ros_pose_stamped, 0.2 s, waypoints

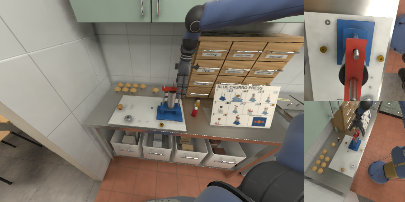R 645 -335 270, 1 3 -100, -94 35 0, 152, tips 0 -91 177, 15 89 179, -15 89 179. Base. Head -14 40. Camera 138 -28 632, 74 -18 -65, -24 -97 0
pose: {position: {x: 0.6446, y: -0.3354, z: 0.2704}, orientation: {x: -0.571, y: 0.821, z: 0.011, w: 0.015}}
gripper: {position: 0.1523}
thumb: {thumb_x: 0.0000, thumb_y: -0.0910, thumb_z: 0.1769}
index: {index_x: 0.0152, index_y: 0.0890, index_z: 0.1786}
middle: {middle_x: -0.0152, middle_y: 0.0889, middle_z: 0.1787}
base: {forward: 0.0000, left: 0.0000, turn_left: 0.000}
head: {pan: -0.244, tilt: 0.698}

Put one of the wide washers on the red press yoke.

pose: {position: {x: 0.6453, y: -0.3357, z: 0.2802}, orientation: {x: -0.573, y: 0.820, z: 0.011, w: 0.015}}
gripper: {position: 0.1440}
thumb: {thumb_x: 0.0000, thumb_y: -0.0814, thumb_z: 0.1764}
index: {index_x: 0.0152, index_y: 0.0803, index_z: 0.1781}
middle: {middle_x: -0.0152, middle_y: 0.0802, middle_z: 0.1783}
